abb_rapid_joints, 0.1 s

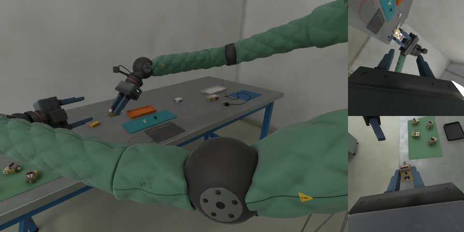R joints 59 57 -64 97 -97 43 -14, 900 -295 193, 52 54 -66, 72 -69 0, 29. L joints 62 -10 -13 33 91 -102 -154, 953 -183 245, -46 -88 -11, 29 -27 92, 60. Torso joints 794. Camera 619 333 463, 7 -90 -43, -100 -5 -5
T_ROB_R: MoveAbsJ [59.2,56.5,-64.5,97.5,-96.8,43.2,-13.7], vmax, fine, tool0;
T_ROB_R: g_MoveTo 29.3;
T_ROB_L: MoveAbsJ [61.5,-10.2,-13.4,33.5,91.3,-102.0,-154.1], vmax, fine, tool0;
T_ROB_L: g_MoveTo 60.2;
Set_torso [793.9];

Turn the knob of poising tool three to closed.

T_ROB_R: MoveAbsJ [59.8,54.1,-65.7,97.4,-110.9,42.8,4.4], vmax, fine, tool0;
T_ROB_R: g_MoveTo 0.0;
T_ROB_L: MoveAbsJ [65.6,-9.7,-13.0,28.0,91.2,-103.2,-155.7], vmax, fine, tool0;
